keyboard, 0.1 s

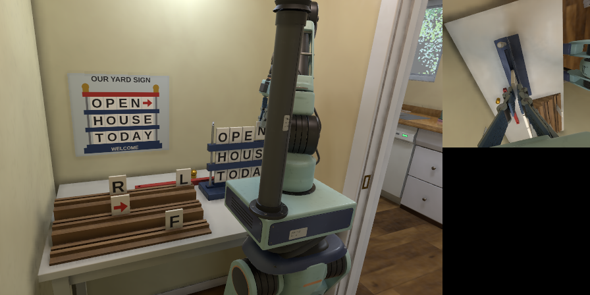R 195 261 1231, -19 98 -9, 40 -1 -92, 7. Base. Camera 572, 2 30 95, 100 -6 0

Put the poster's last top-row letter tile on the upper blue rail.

> x7
